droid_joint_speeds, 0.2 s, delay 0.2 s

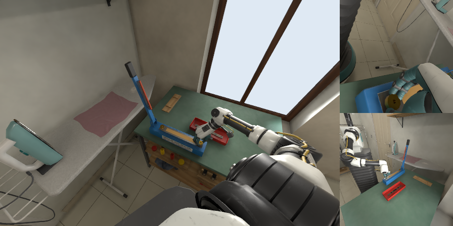R joints -13 59 92 97 -69 -82, 302 -431 97, -1 1 -100, 30 95 0, 20, tips 15 29 124, 24 64 125, 7 64 125, -9 40 59, -21 39 54. Torso joints 449. Base. Head -33 46. Camera 58 -50 793, 58 -37 -72, -54 -84 0

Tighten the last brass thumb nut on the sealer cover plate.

[-0.68, 0.29, 0.41, -0.84, 1.21, 1.78, 0.96, 0.000, 0.000, 0.000, 0.000, -0.005, -0.001, 0.000, 0.000, 0.000, -0.002, 0.004, -0.005, 0.000, 0.000, 0.000, 0.000, 0.000, 0.000, 0.00, 0.00, 0.00]
